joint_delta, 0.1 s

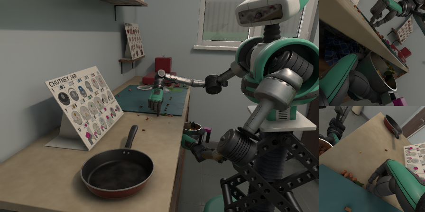R joints 46 32 -29 81 77 -89 -66, 527 -166 815, 0 0 -100, 1 100 0, 0, tips 15 38 125, 16 56 126, 7 43 74, -10 40 66, -22 39 60. L joints 40 25 -95 82 58 30 68, 341 -153 720, -20 -98 -6, -98 20 0, 96, tips 11 8 124, 21 -112 120, 3 -107 125, -13 -103 122, -28 -101 104. Torso joints 226. Base. Camera 342 967 1244, 15 -94 -32, -99 -17 3

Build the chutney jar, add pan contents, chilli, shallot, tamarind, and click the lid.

R498501500502499501500500t500500500i500500500m500500500r500500500l500500500 L500501501503501498499491t504466503i500518505m501516501r501505501l500500501 B500500500
